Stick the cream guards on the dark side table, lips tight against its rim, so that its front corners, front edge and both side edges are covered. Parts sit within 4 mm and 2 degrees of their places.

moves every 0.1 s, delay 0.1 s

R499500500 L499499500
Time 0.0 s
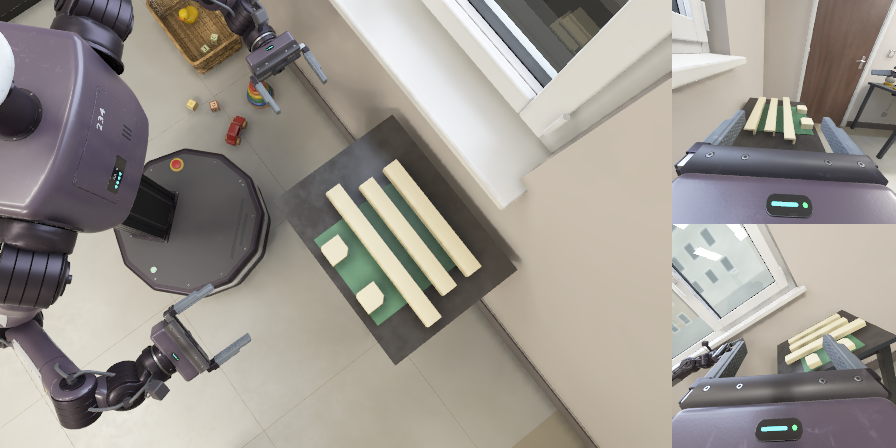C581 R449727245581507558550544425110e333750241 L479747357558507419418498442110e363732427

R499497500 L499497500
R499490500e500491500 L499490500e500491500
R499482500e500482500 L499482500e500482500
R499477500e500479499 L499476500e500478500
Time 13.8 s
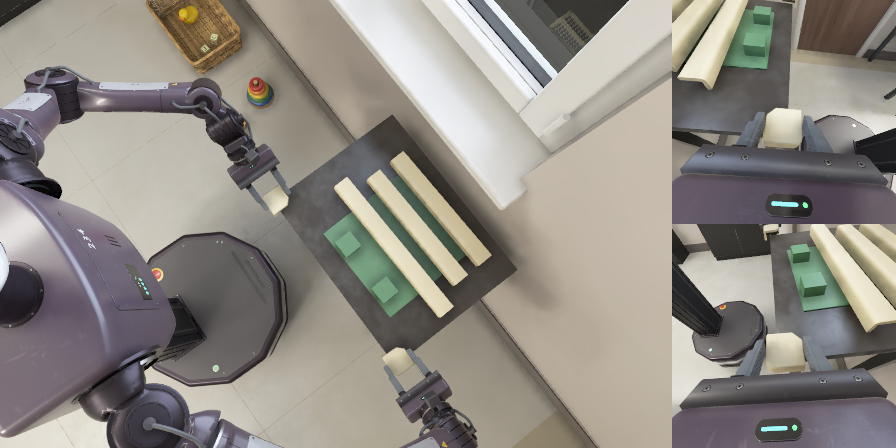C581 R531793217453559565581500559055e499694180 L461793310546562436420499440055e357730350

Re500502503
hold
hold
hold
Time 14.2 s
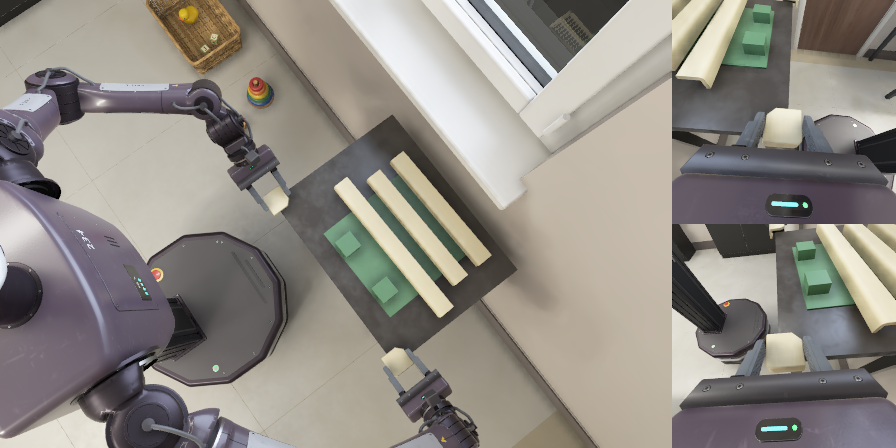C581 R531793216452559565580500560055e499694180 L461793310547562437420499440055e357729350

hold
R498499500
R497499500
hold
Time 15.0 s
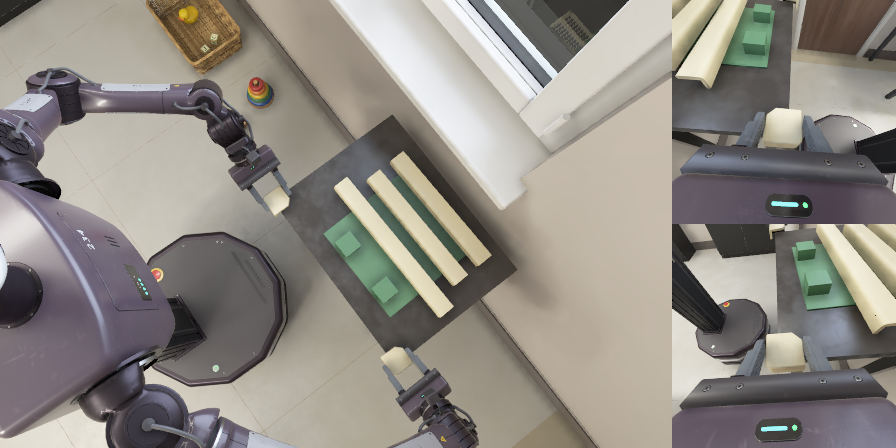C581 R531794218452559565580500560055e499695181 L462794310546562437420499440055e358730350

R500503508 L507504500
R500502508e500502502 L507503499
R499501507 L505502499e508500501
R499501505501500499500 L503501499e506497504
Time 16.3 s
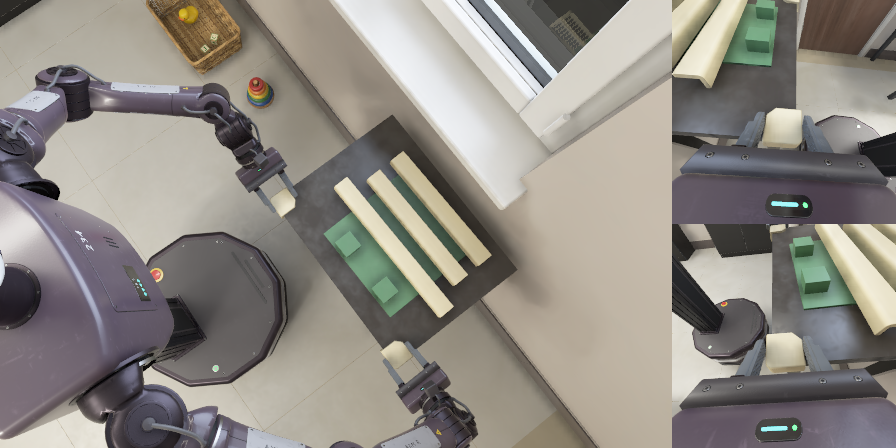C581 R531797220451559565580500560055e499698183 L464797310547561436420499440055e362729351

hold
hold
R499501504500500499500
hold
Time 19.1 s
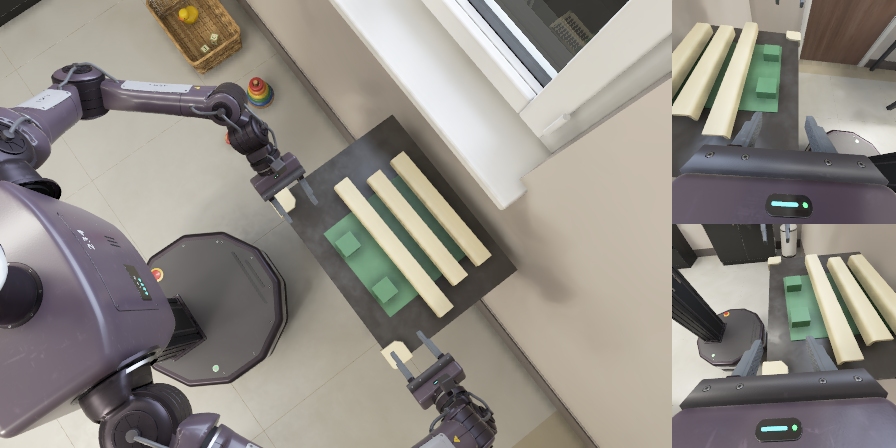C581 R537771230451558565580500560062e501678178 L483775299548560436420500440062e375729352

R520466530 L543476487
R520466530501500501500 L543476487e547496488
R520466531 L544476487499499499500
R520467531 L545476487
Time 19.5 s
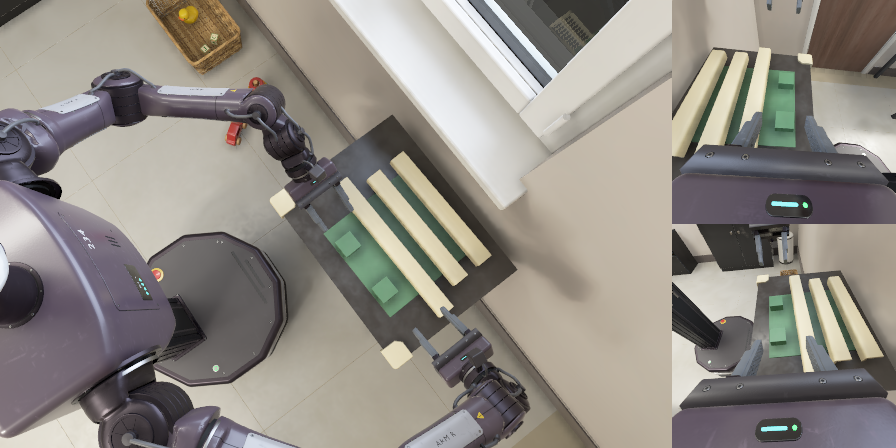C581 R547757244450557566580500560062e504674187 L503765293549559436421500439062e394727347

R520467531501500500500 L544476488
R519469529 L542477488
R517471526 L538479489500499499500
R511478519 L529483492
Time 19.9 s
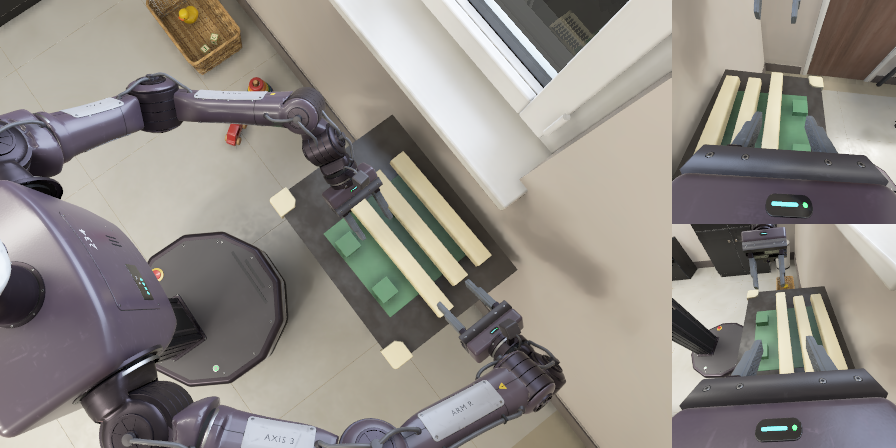C581 R557743256450556566580500561062e507672199 L522755287550559436421500438062e413718341

R506485513 L518489495
R502492506 L507494497
hold
hold
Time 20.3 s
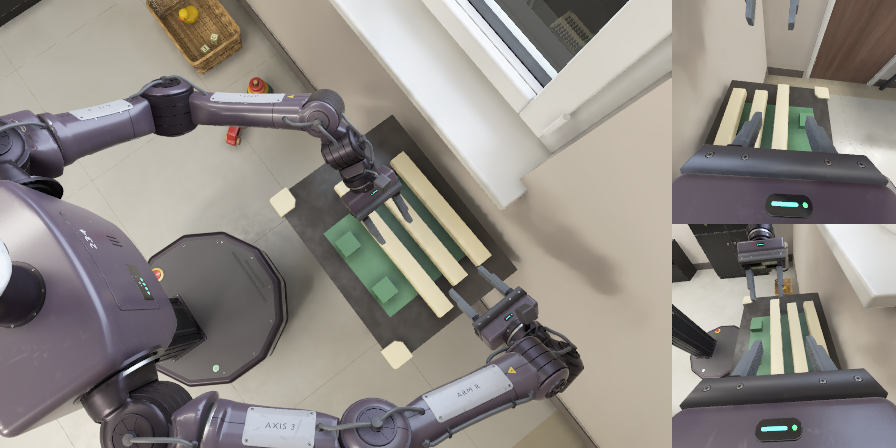C581 R559740260450556566580500561062e507672203 L527752286550559437422500438062e418715339

hold
R497499500
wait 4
R497500500 L498501501
R498505500e500513506 L498506501e503506497
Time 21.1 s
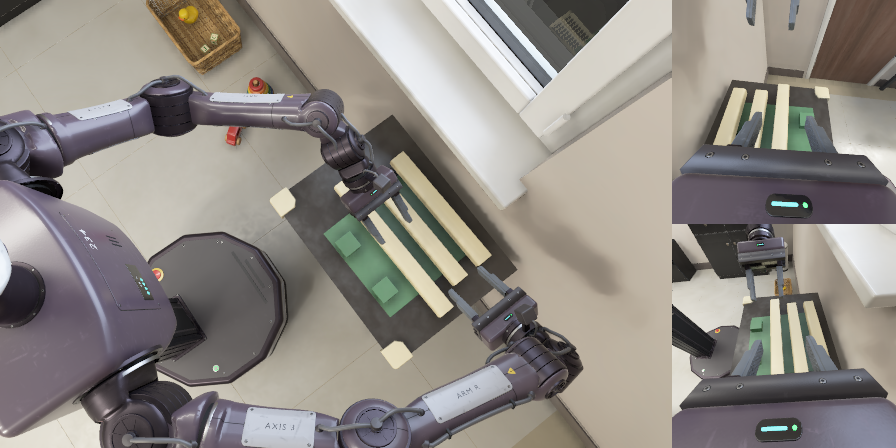C581 R559740260450556566580500561062e507673203 L527752286550559437422500438062e418715339

R498513500e500521506 L498513500e503515497
R497520500e500527506 L499520499e503520498
R498524500e500529506 L499524500e503520498
R498524500e500530506 L498525500e502520498
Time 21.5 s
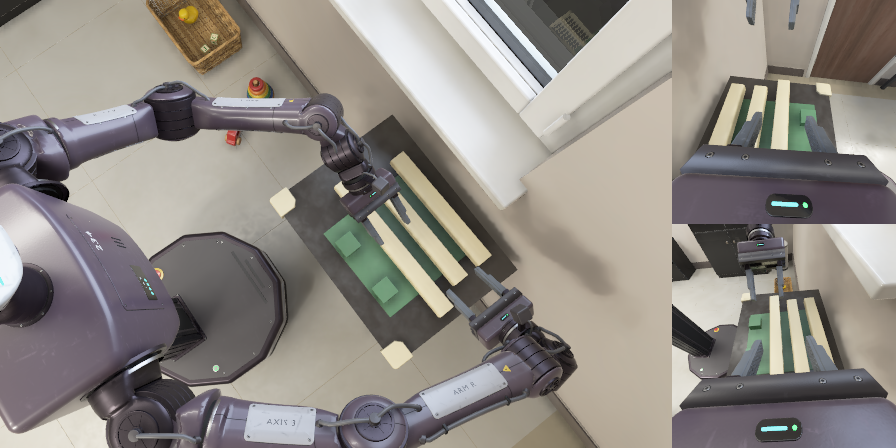C581 R559747260450556566580500561062e507682203 L527760286550559437422500438062e418724338

R497522500e500528505 L498522500e502520498
R496520501e500527504 L498521500e503520498
R497519500500500500500e500527504 L498520500e503519498
R498520500e500527505 L499520500e503519498
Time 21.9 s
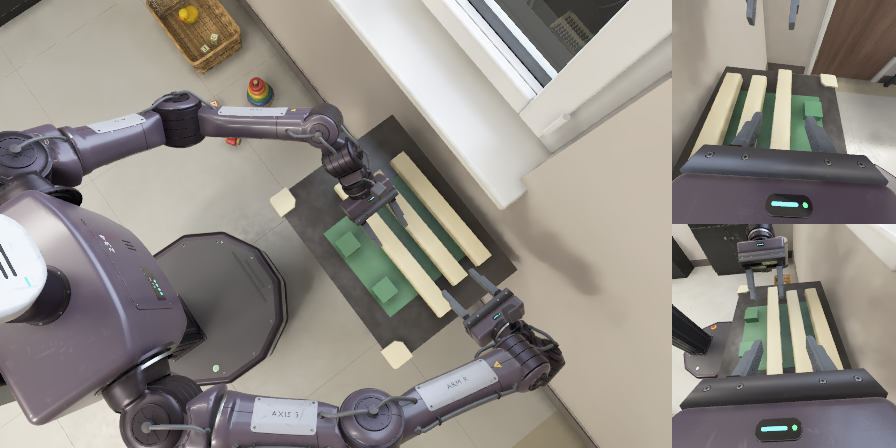C581 R559758260450556566580500561062e507692203 L527771286550559437422500438062e418734338

R498521500e500527505 L499520500e503519498
R497519500e500525505 L498519500e503519499
R497514500e500522503 L498515500e503518500
R497506500e500515503 L498507501e503511500
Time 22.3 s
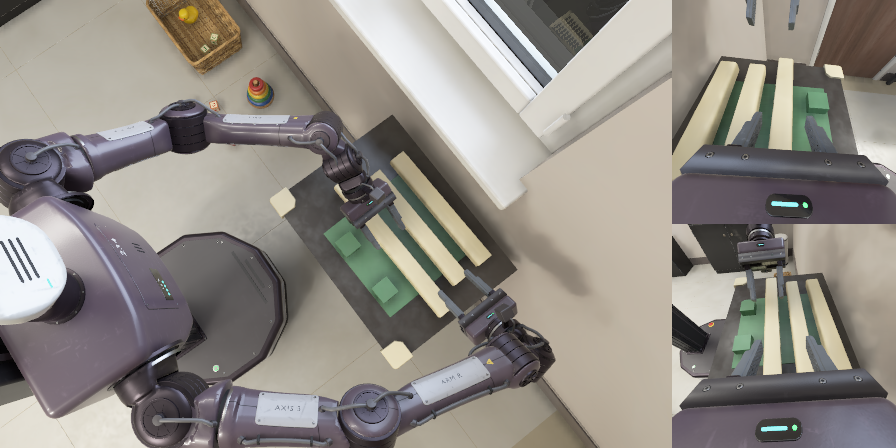C581 R559767260450556566580500561062e507701203 L527780286550559437422500438062e418743338

Re500507504
R498498500
hold
L499501500
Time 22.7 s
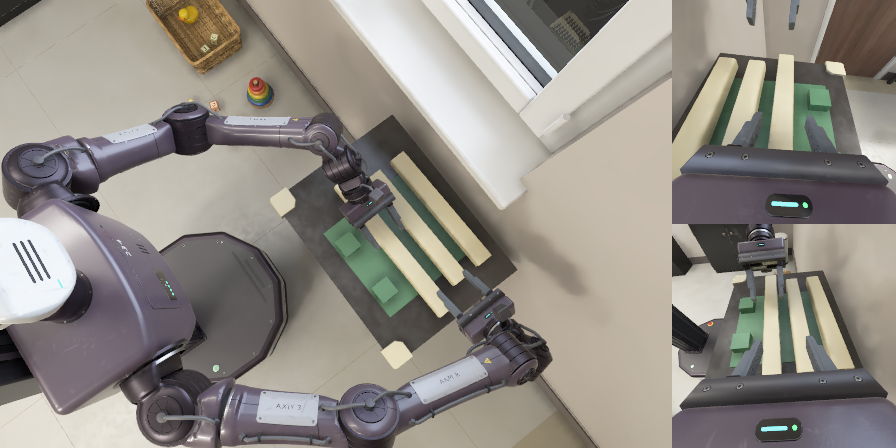C581 R559768260450556566580500561062e507701203 L527781286550559437422501438062e418744338

hold
L501502496
L506507491499500500500
L508511489
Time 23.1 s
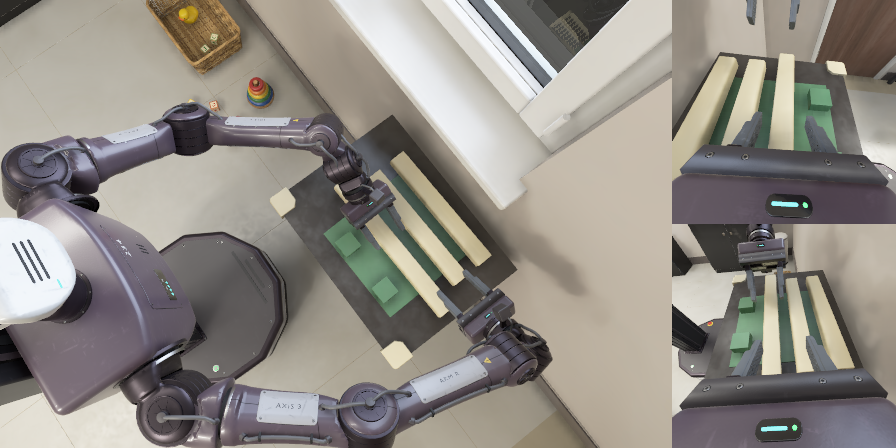C581 R559768260450556566580500561062e507702203 L528782285550559437422500438062e420744337

L506513491
L503513495
L500513499
L499509499
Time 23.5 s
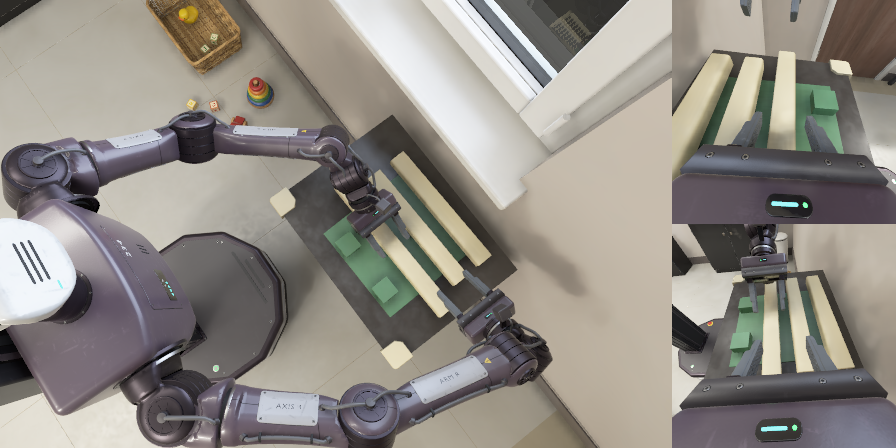C581 R559769260450556566580500561062e507701203 L531788282550558436422500438062e422744333

hold
L498500500
L498499501500500500465
hold
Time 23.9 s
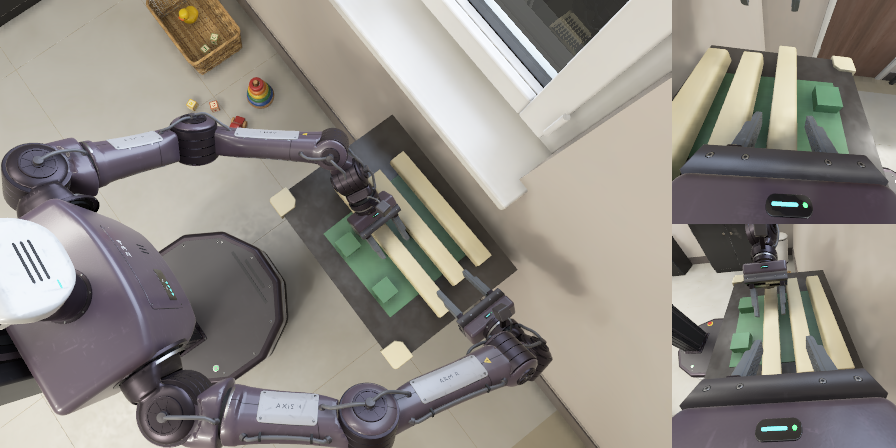C581 R559768260450556566580500561062e507701203 L531790281550558436422500438062e422744333

hold
hold
hold
hold
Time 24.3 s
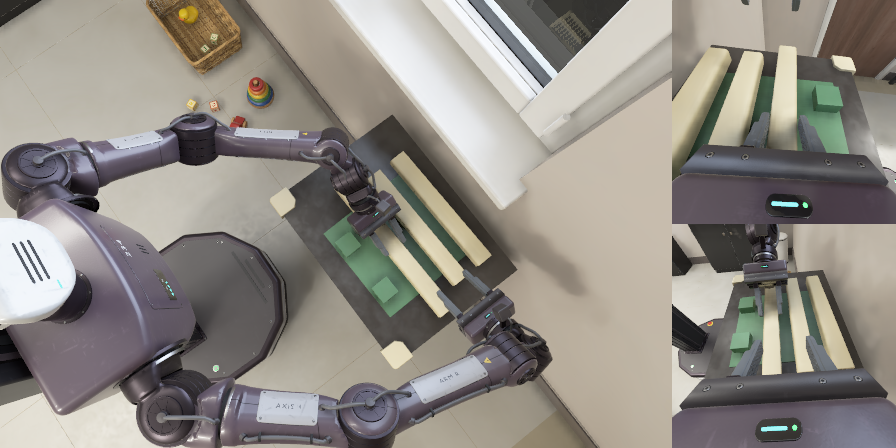C581 R559769260450556566580500561062e507701203 L531790282550558436422500438041e422744333

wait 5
L499499499
hold
hold
hold
R496500503 L497490500
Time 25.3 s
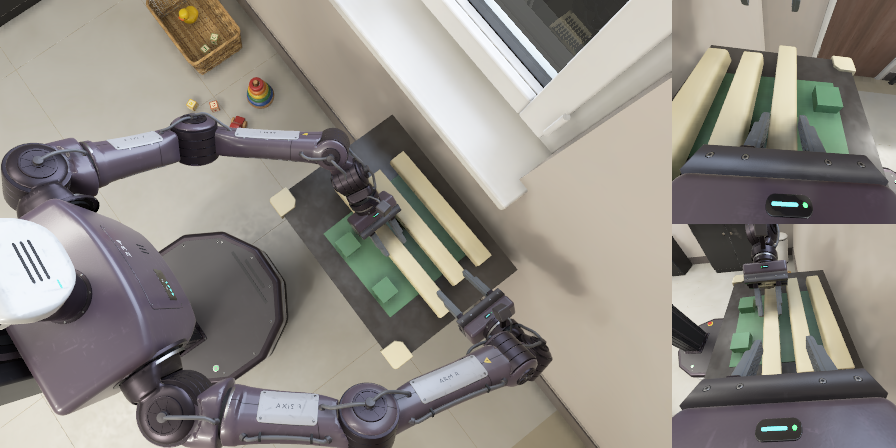C581 R559769260450556566580500561062e507702203 L531790281550558436422500438041e422744333

R494502508 L496481499
R493503512 L491475496
R491504515500499500500 L484476491
R489506519 L473486485
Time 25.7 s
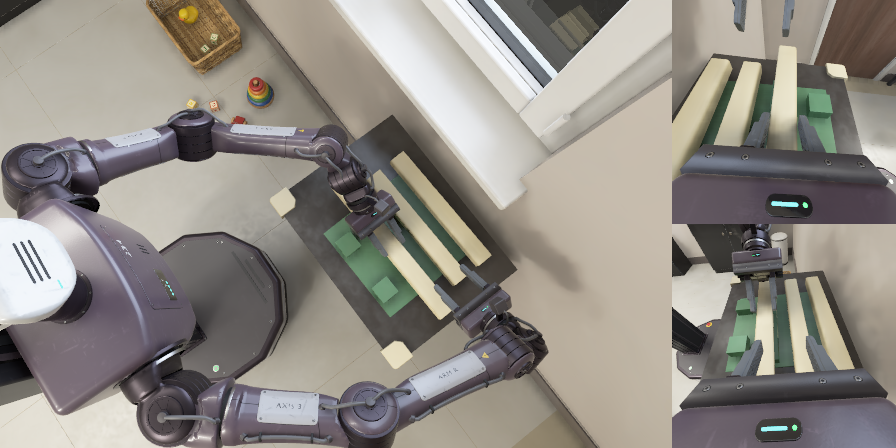C581 R557770265449556566579500561062e507702204 L528781279550559437422500438041e419745336

R488508523 L463497479500501500500e477522503
R489509524 L458503476500502500500e474524501
R489509525500500500500 L458503476e474521501
R488509526 L458504476
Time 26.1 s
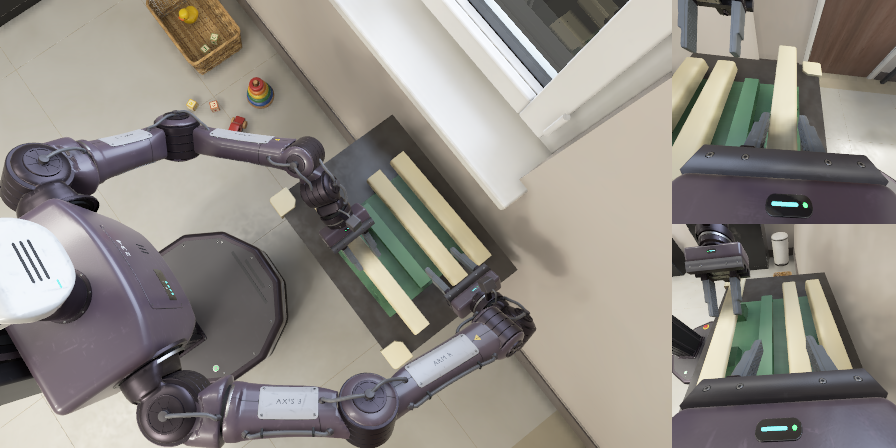C581 R553775275449556565579500562062e507705208 L511781270549559436421500439041e407755338

R488509525 L459504476499501500500
R488508524 L463506478499502500500
R489507522500499500500 L469509483
R491506518 L482516491
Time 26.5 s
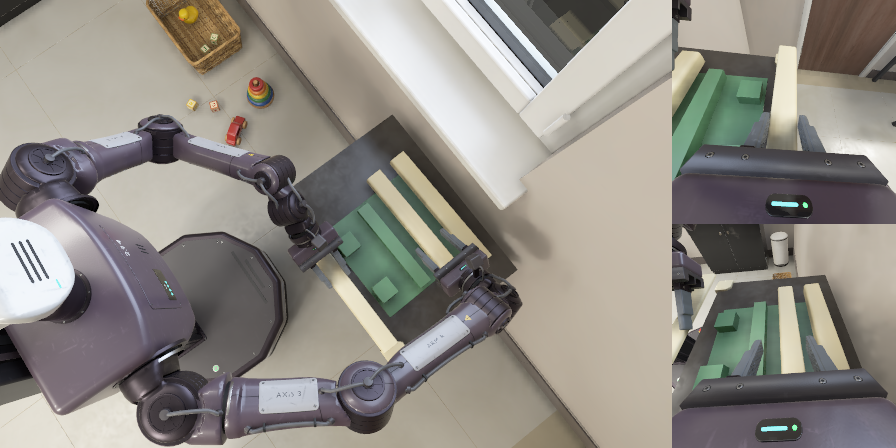C581 R549779286448556565578500562062e507708213 L495784260548559435420499440041e396761338

R493505515 L495522499
R495503511 L501520502
R496502506 L502515503e499503495
R496500503 L501508501
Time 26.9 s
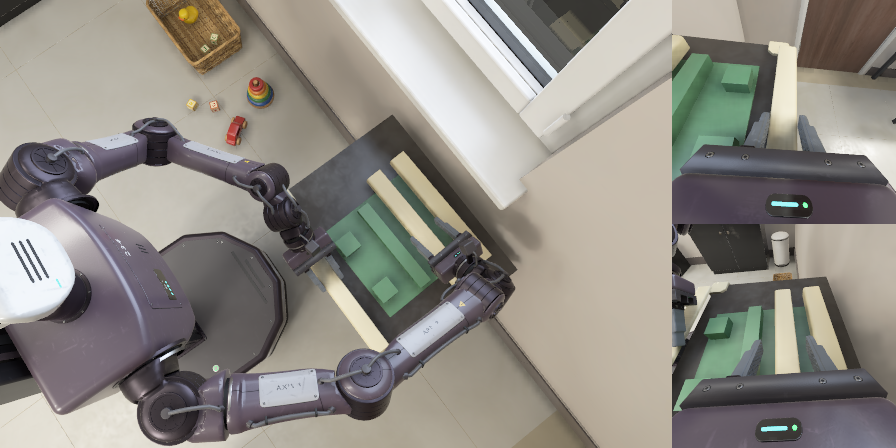C581 R547781291448556565578501562062e507710216 L494793261548559435420499440041e393763337

hold
hold
L499499501
hold
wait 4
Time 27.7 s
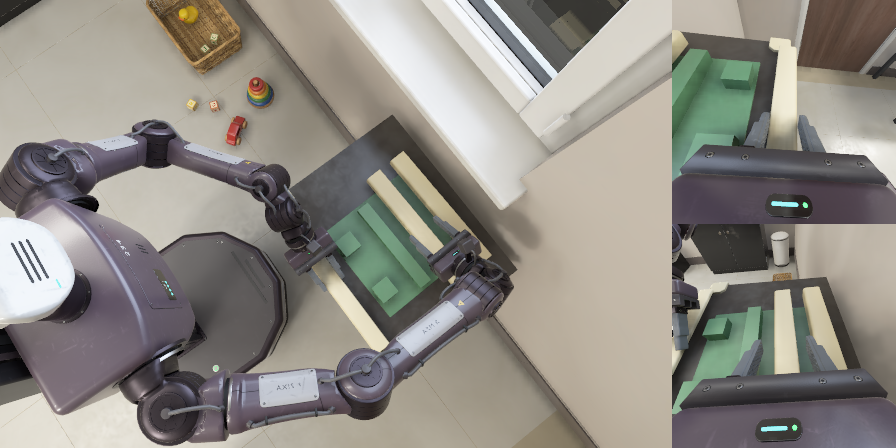C581 R547781292448556565578500562062e507709216 L495794261548559435420499440041e393763337

R496501502 L501500502
R494504505 L503502503
R493507507 L505503504500501499500
R493508507 L505503505
R494508505 L504502505500500500500
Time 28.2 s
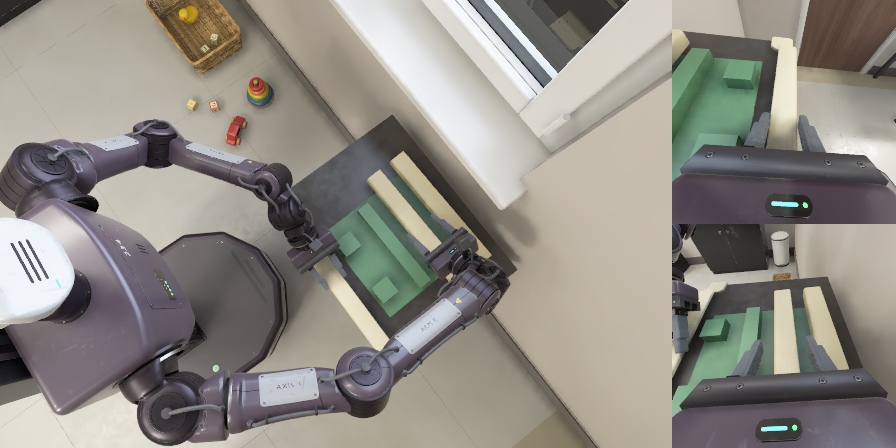C581 R545784294448556565578500562062e506711217 L497795262548558434419500441041e395763337

R495507503 L503502504
R497506502 L502502503
R497507501 L502503503
R498507500 L501504503
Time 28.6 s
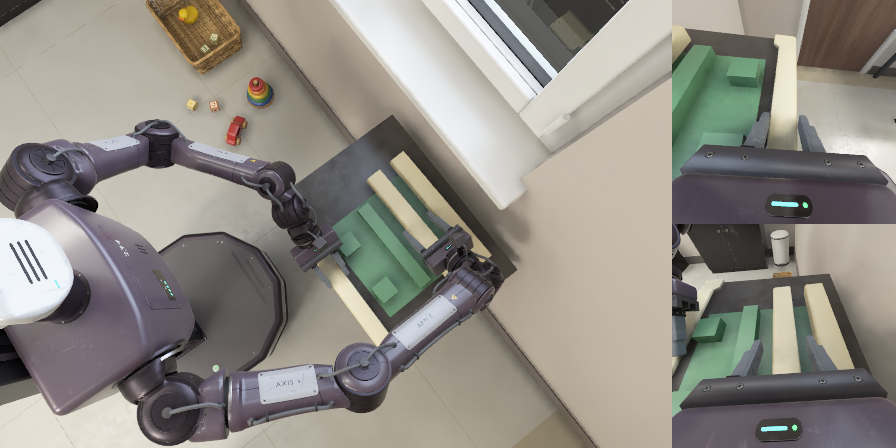C581 R544787295448556565578500562062e506714219 L498797263548559434420499441041e395763336

R499505500 L501504503
R498503500
hold
R499499500
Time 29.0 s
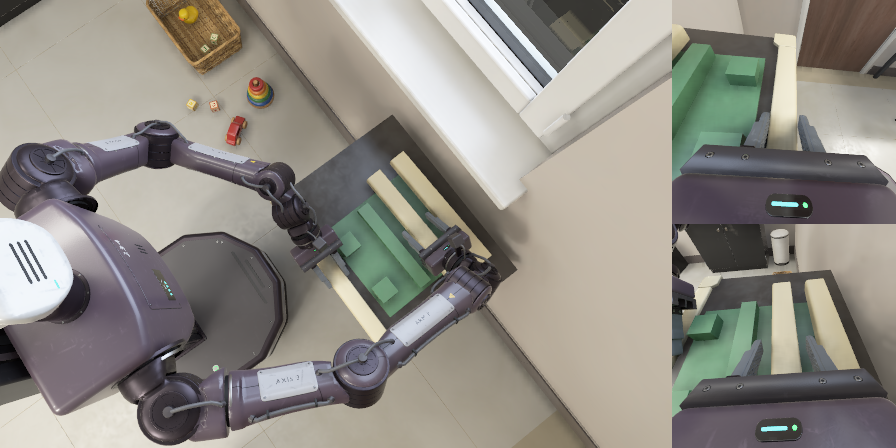C581 R544790295448556565578500562062e506715219 L498797263548558434419499441041e395763336

hold
L499499500500500500500
hold
hold
hold
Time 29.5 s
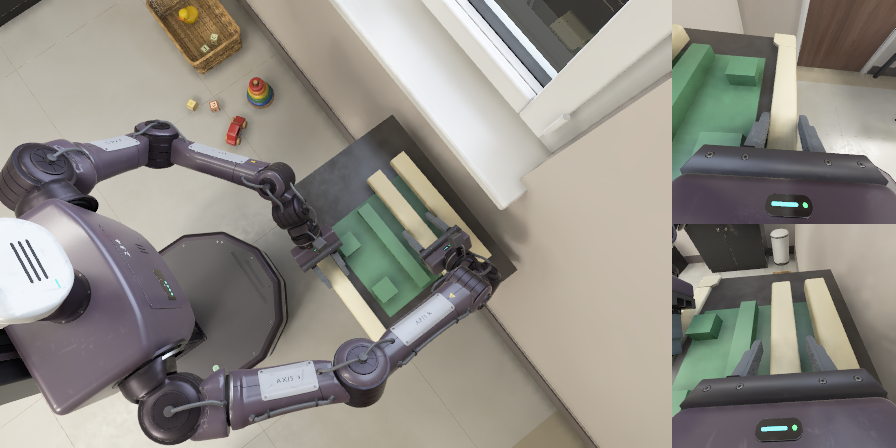C581 R544790296448556565578500562062e506715220 L498797263548558434419499441041e395763336

L499499500
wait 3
R498499500500501499465 L499499500500500500510
L499499500500500500509
R498498499500500500500
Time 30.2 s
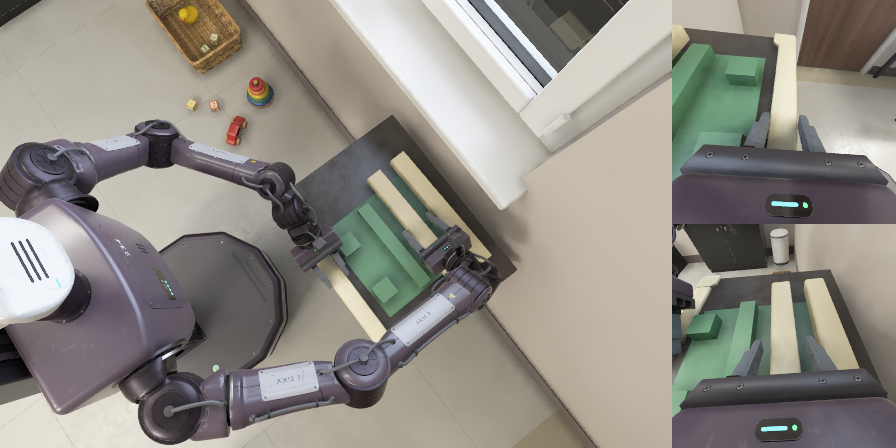C581 R544790296449556565579500562062e506715218 L498797263548558434419499441041e395763336

hold
R498499500
hold
hold
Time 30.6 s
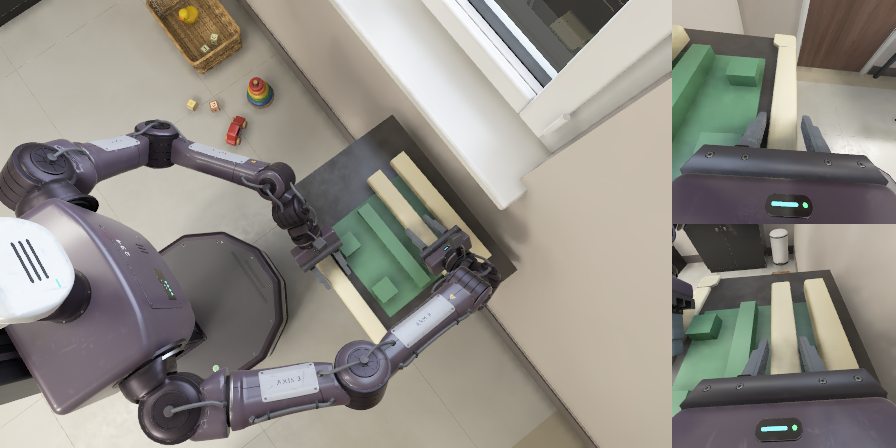C581 R544790295449556565578500562041e506715219 L498797262548558434419499441050e395763336

hold
hold
L498496500501500500500
L498491500
L494491497
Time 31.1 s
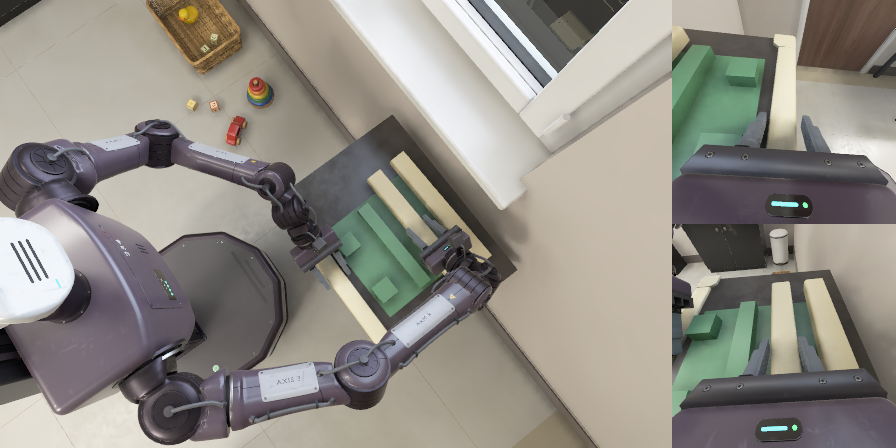C581 R544790295449556565578500562041e506715219 L497796262548559435419500441050e395763337

L489495493
L488500492
L493503495
L497504498
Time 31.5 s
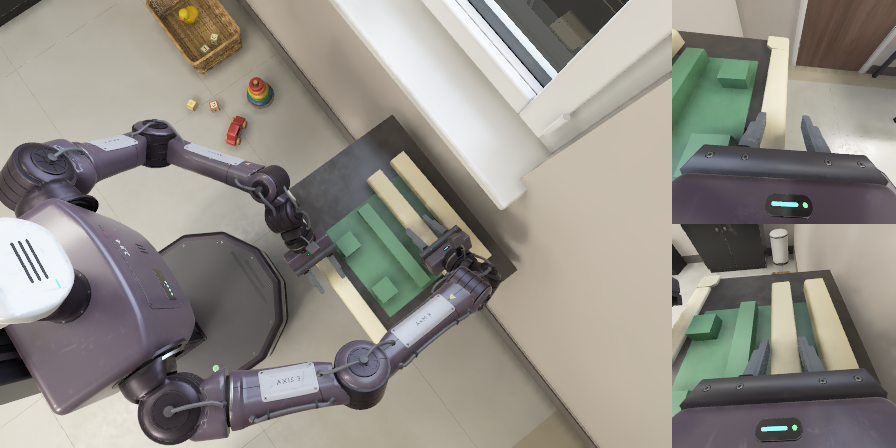C581 R544790295449556565578500562041e506715219 L494795260548559435419500441050e393764337

L499504500
L499504500
L498505501
L498506501
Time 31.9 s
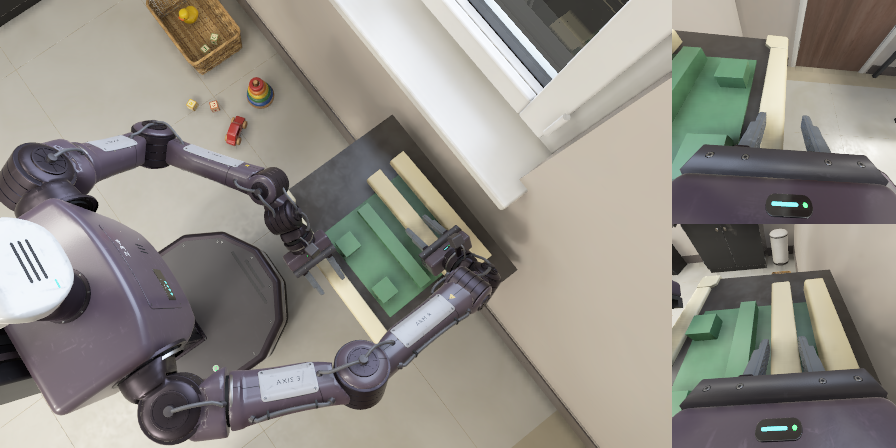C581 R544790295449556565578500562041e506715219 L494796259549558434419500441050e392764337

hold
hold
R498498500 L497505501
R497489499 L497500501
R496480499 L498493501
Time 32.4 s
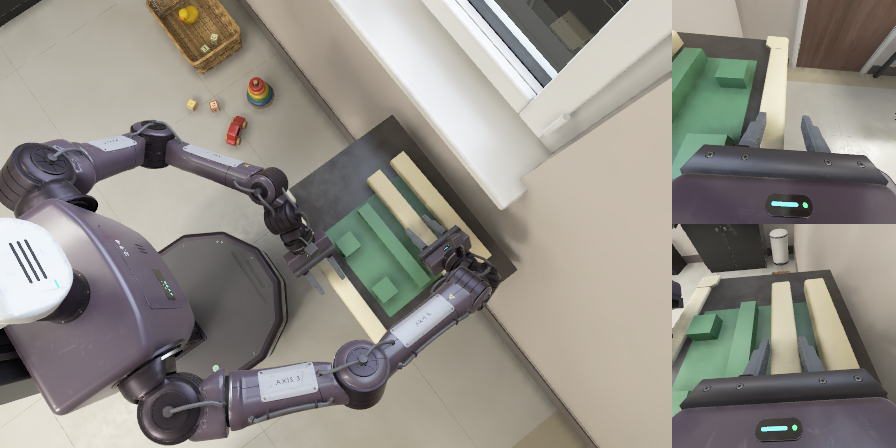C581 R544789295448556565578500562041e506714218 L494796260549558434419501441050e392764337

R492475502500504500500 L499483500500498501500
R487477507500508500500 L498476502500497500512
R483485513500512500500 L493476511500496500500
R481494518500515500500 L488479521500494500500e486499510
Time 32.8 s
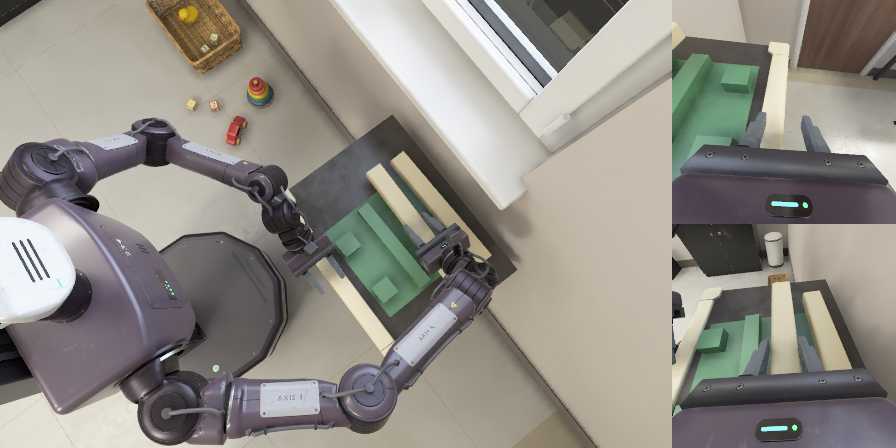C581 R540780297455556569584500555041e507708204 L493789261550558436421500438050e392762339

R480498521500517500500 L484485528500494500500e479499512
R480497521501518500500 L482490532500496500500e477496515
R480498521501518500500 L482492533500496500500
R481499520500518500500 L482494533500495500500
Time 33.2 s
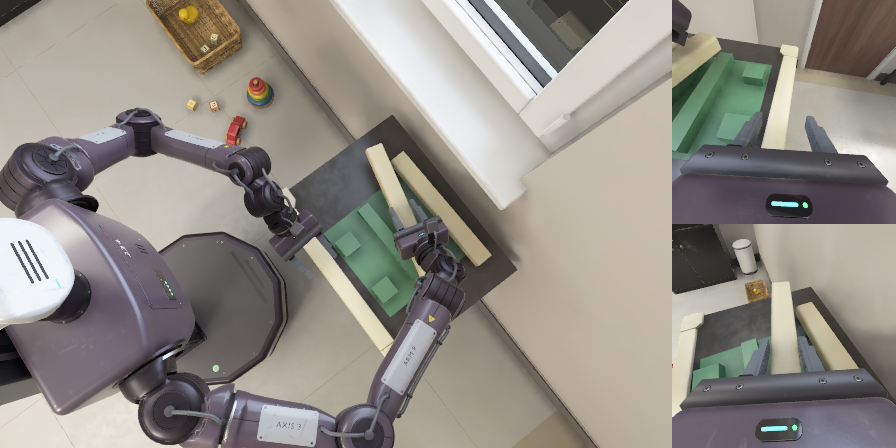C581 R532779307474556579595500531041e505714192 L487783274555559441427500432062e381761346

R481498520500518500500 L482494532500495500500
R481498520500518499500 L482494533500495500500
R482500521500518499500 L481494533500495499500
R482500520500518500500 L481494533500495499500
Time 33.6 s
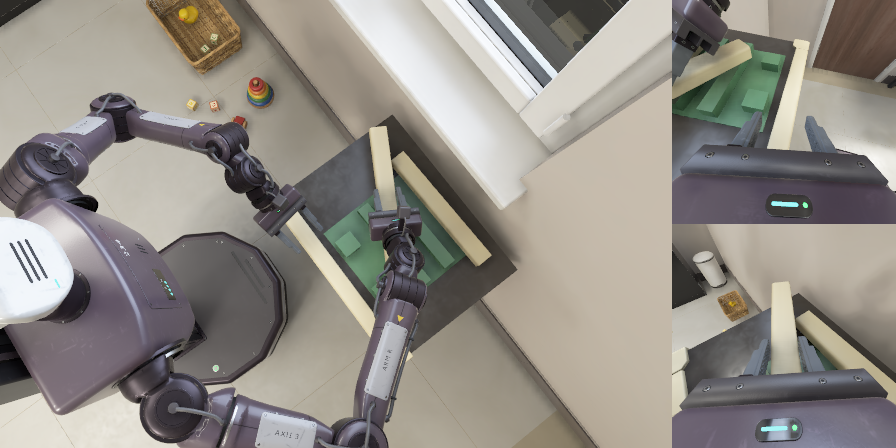C581 R524779316497556583600500504041e503718190 L479780288560559445432500426062e368757353

R482500520501518500500 L482494533500496500500
R483500520501518500500 L483494533500496500500
R483501520500518500500 L482494532500495500500e473486507
R484501520500518499500 L482494532500495500500
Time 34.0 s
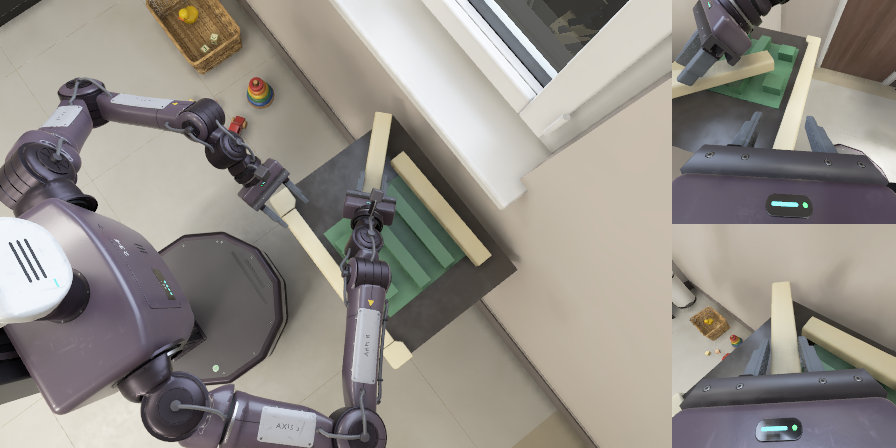C581 R517780325520556581597500476041e503723196 L471778303564559450438500422062e354750357

R484501520500518499500 L482494532500495500500
R484501520500518500500 L482494533500495500500
R483501519500518500500 L482494533500495500500
R484501519500518500500 L482494532500495500500
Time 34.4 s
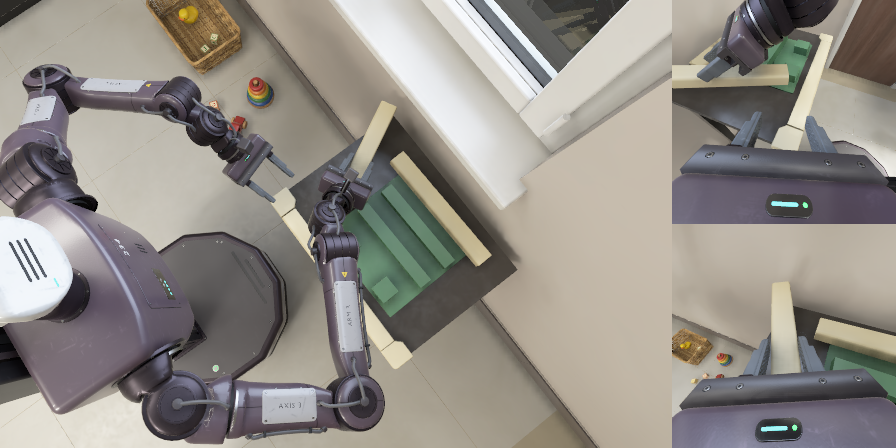C581 R510781335541556572587500450041e502730211 L464775318567559455444500417062e342740361

R484502519500518500500 L482493532500495500500
R484502518500518499500 L482494533500495500500
R486504515500518500500 L482494532501495500500
R488507511500517500500 L482494531501495500500
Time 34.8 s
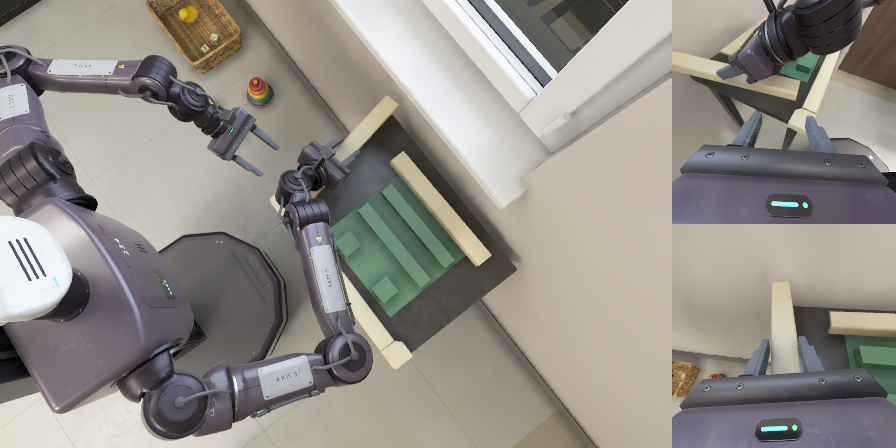C581 R503782343560556558570500428041e495738229 L456773334570559460451500413062e331723363

R493513505500510500500 L485495525500496500500
R497518501 L490496518500497499500e501442507
R501521498 L492496514500497499500e507443506
R502519497500500500500 L492496512e505464501
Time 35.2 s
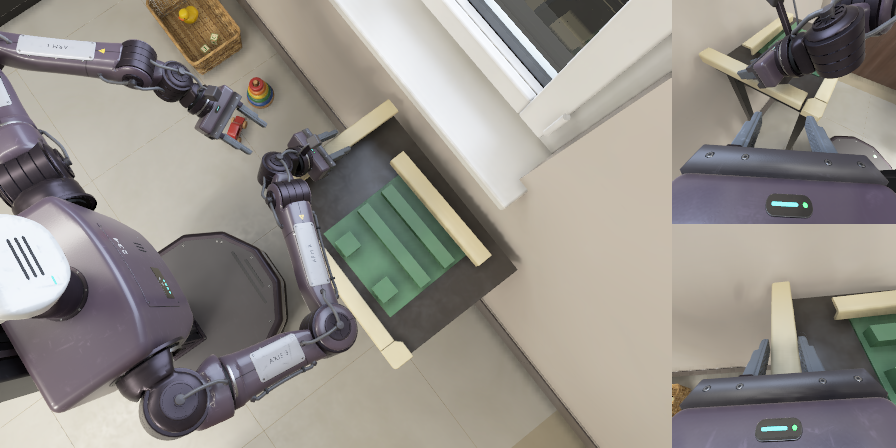C581 R500789346566556549560500420041e492739235 L450771344573558464456500410062e330698365

R501512497 L494497507500499500500
hold
hold
hold
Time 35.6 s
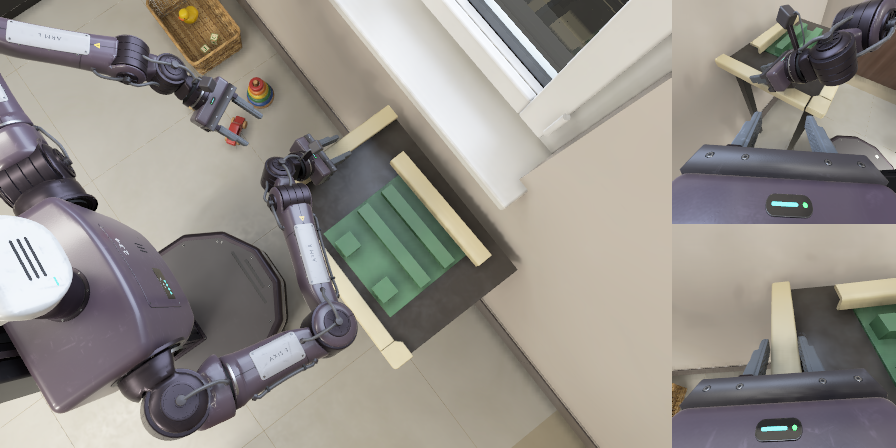C581 R501794346566556549560500420041e492739236 L449770347573558465457500410062e330693365

hold
hold
hold
R501500498 L499499497
hold
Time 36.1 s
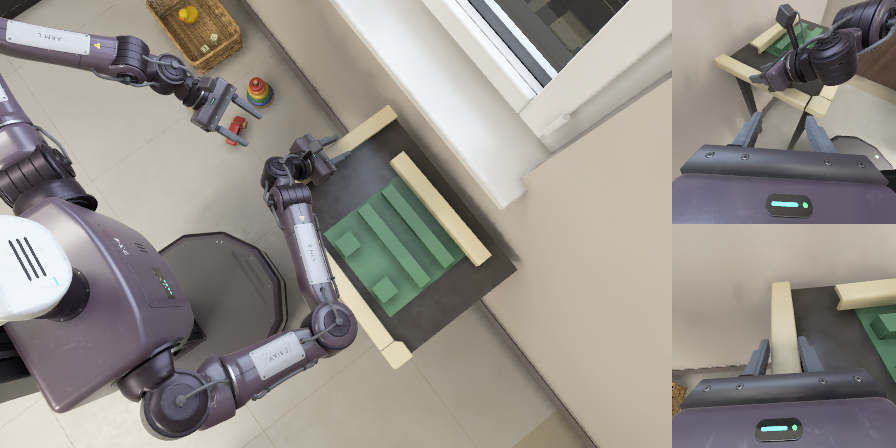C581 R501794345566556549560500420041e492739236 L449770347573558465457500410062e330693365

hold
hold
R501499496501500499500
R503501494
R504502493
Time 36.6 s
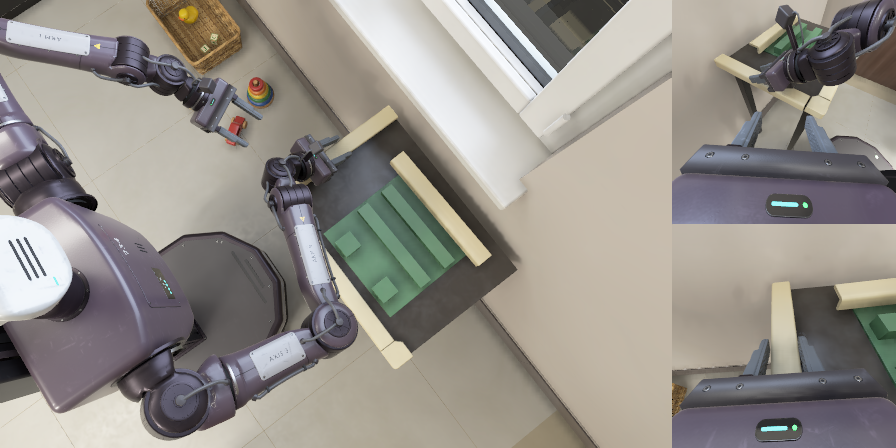C581 R501794345567555550560500420041e493738235 L449770347573558465457500410062e330694365

R504503493
R503502494
R503502494
R502502496
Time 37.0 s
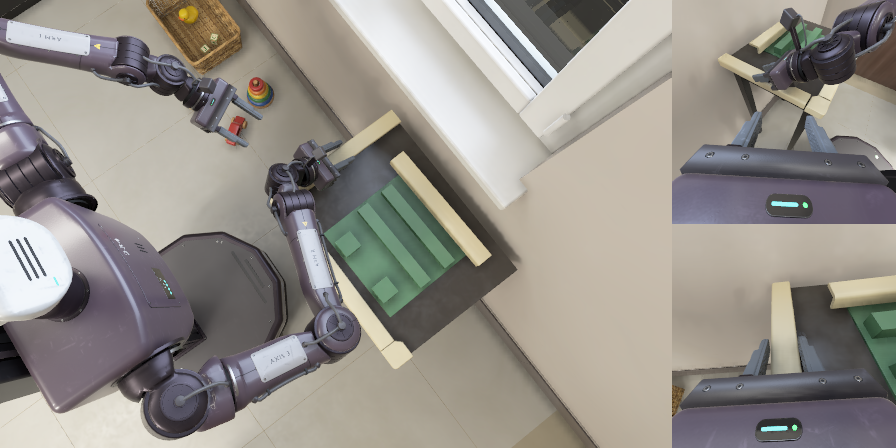C581 R503795342567555550560500420041e494738233 L449770347573558465457500410062e330694365

R502504496
R502504497
R502504497
R502503497
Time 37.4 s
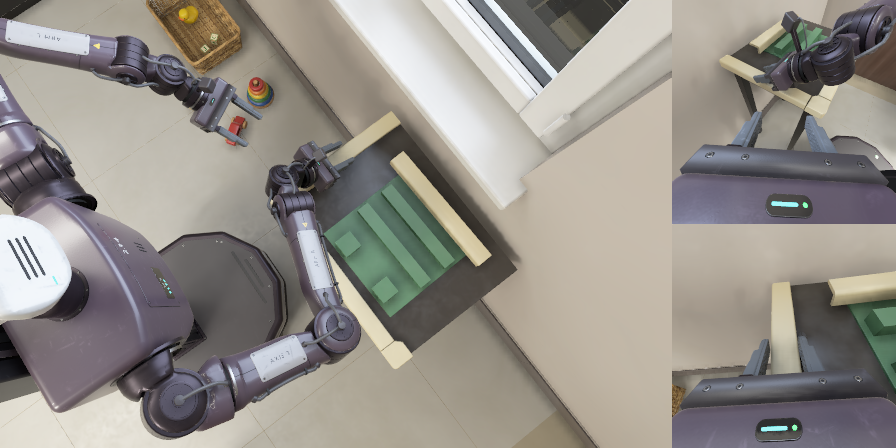C581 R503797342566555550560501420041e494738233 L449770347573558465457500410062e330694365

hold
R502501497
hold
R500499499500500500500
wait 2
